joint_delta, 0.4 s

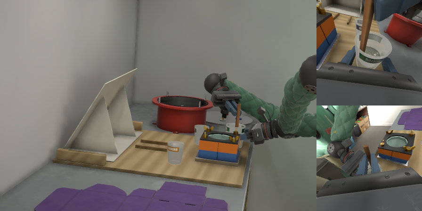R joints 31 71 -10 107 -35 91 -64, 602 -438 150, -18 91 -37, 98 20 0, 11. L joints 117 -15 -112 106 31 -72 -60, 601 -449 50, 82 -47 -32, -50 -87 0, 68. Torso joints 458. Base. Camera 1300 1447 576, -20 -96 -21, -98 19 7

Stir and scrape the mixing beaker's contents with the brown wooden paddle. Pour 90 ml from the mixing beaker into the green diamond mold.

R476508536443508558472489 L501499501501500498500496
